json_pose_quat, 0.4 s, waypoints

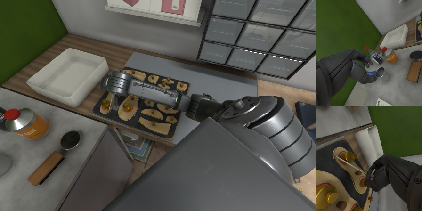R 557 -162 101, 29 -38 -88, 86 50 7, 0, tips 14 33 91, 16 44 92, 6 37 59, -8 34 53, -18 33 48. L 400 339 282, 33 -9 -94, -91 24 -34, 30, tips 13 -18 105, 20 -61 106, 6 -61 106, -8 -34 55, -18 -33 50. Base. Head -40 56. Camera 107 -44 601, 43 -36 -83, -64 -77 0
{"right": {"position": [0.557, -0.162, 0.101], "rotation": [0.227, 0.492, 0.836, -0.092], "gripper": 0.000, "thumb": [0.014, 0.033, 0.091], "index": [0.016, 0.044, 0.092], "middle": [0.006, 0.037, 0.059], "ring": [-0.008, 0.034, 0.053], "little": [-0.018, 0.033, 0.048]}, "left": {"position": [0.400, 0.339, 0.282], "rotation": [0.103, -0.600, 0.781, -0.137], "gripper": 0.030, "thumb": [0.013, -0.018, 0.105], "index": [0.020, -0.061, 0.106], "middle": [0.006, -0.061, 0.106], "ring": [-0.008, -0.034, 0.055], "little": [-0.018, -0.033, 0.050]}, "base": [0.000, 0.000, 0.000], "head": [-0.700, 0.978]}

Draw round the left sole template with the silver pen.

{"right": {"position": [0.558, -0.167, 0.094], "thumb": [0.015, 0.034, 0.090], "index": [0.016, 0.043, 0.092], "middle": [0.005, 0.037, 0.059], "ring": [-0.008, 0.034, 0.054]}, "left": {"rotation": [0.104, -0.600, 0.781, -0.137], "index": [0.020, -0.062, 0.105], "little": [-0.017, -0.033, 0.050]}, "base": [0.000, 0.000, 0.001], "head": [-0.697, 0.978]}
